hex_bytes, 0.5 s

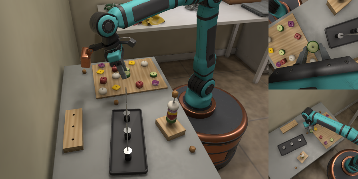R -45 505 742, 31 95 -1, -4 0 -100, 39. Camera 660, 0 63 78, 100 0 0

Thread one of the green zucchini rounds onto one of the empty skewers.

861CBB540800800800B38
